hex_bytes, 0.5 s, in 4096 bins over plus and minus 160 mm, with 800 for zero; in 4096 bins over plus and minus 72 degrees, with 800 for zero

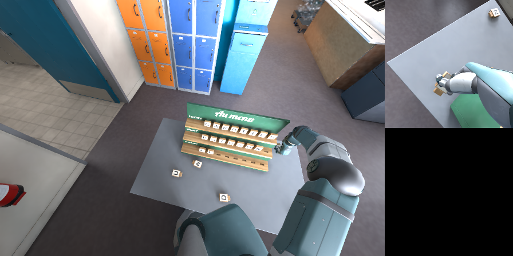R 561 773 353, 7 78 62, -6 63 -78, 0, tips 53 58 112, 20 42 64, 4 51 120. Base. Head 70 58. Camera 828, 0 84 54, 100 0 0

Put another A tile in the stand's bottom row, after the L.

78286E4F28E7741562FF4800800800800800800800800800800800800800800
